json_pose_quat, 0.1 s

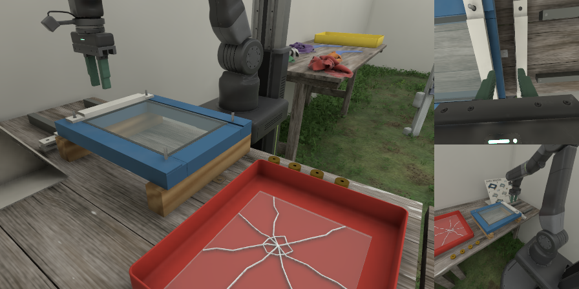R 502 -154 148, 0 0 -100, -1 -100 0, 38. Base. Camera 904 496 336, -73 -51 -46, -58 82 1
{"arm": {"position": [0.502, -0.154, 0.148], "rotation": [0.002, -1.000, 0.007, -0.001], "gripper": 0.038}, "base": [0.000, 0.000, 0.000]}

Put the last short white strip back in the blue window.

{"arm": {"position": [0.502, -0.192, 0.150], "rotation": [0.000, -1.000, 0.007, 0.000]}}
